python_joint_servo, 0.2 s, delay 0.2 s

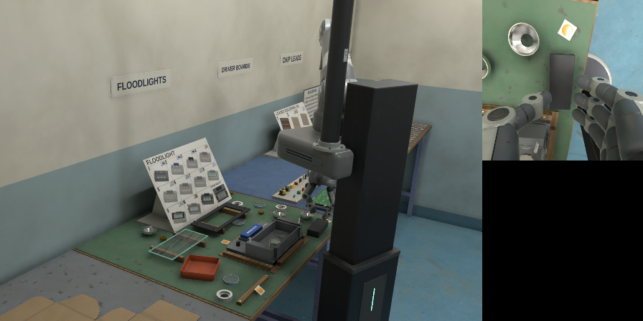R joints 41 57 -1 142 4 -22 119, 247 -169 91, 0 0 -100, -89 -46 0, 34, tips 0 -29 176, 30 28 178, 0 28 178, -30 28 178. Torso joints 990. Base. Camera -931 1114 830, 76 -57 -31, -59 -81 4
arm.servo_j([0.717, 0.997, -0.014, 2.483, 0.067, -0.390, 2.069])
arm.gripper.move(0.034)
arm.move_thumb(0.000, -0.029, 0.176)
arm.move_index(0.030, 0.028, 0.178)
arm.move_middle(0.000, 0.028, 0.178)
arm.move_ring(-0.030, 0.028, 0.178)
torso.move(0.990)
base.move(0.000, 0.000, 0.000)

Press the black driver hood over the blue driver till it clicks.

arm.servo_j([0.699, 1.106, -0.027, 2.421, 0.055, -0.444, 2.122])
arm.move_index(0.030, 0.027, 0.178)
arm.move_middle(0.000, 0.027, 0.178)
arm.move_ring(-0.030, 0.027, 0.178)
